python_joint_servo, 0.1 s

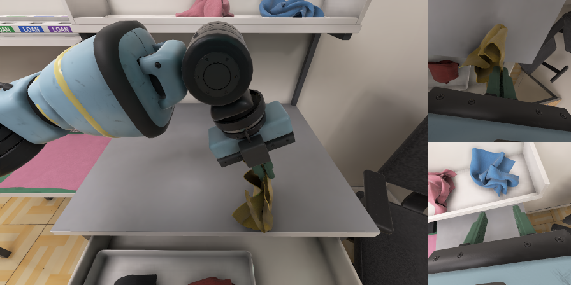R joints 155 25 -70 60 71 -94 32, 690 -230 574, 71 0 -71, 0 -100 0, 50. L joints 130 12 -76 102 97 -78 95, 442 -92 272, 0 -43 -90, 6 -90 43, 4. Torso joints 258. Base. Head 0 42. Camera 242 0 524, 74 0 -67, 0 -100 0
right.servo_j([2.714, 0.438, -1.216, 1.048, 1.238, -1.646, 0.558])
right.gripper.move(0.050)
left.servo_j([2.271, 0.217, -1.326, 1.787, 1.685, -1.369, 1.652])
left.gripper.move(0.004)
torso.move(0.258)
base.move(0.000, 0.000, 0.000)
head.move(0.002, 0.732)

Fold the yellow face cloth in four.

right.servo_j([2.725, 0.431, -1.215, 1.035, 1.238, -1.649, 0.551])
left.servo_j([2.271, 0.182, -1.328, 1.875, 1.638, -1.288, 1.778])
left.gripper.move(0.007)
torso.move(0.254)
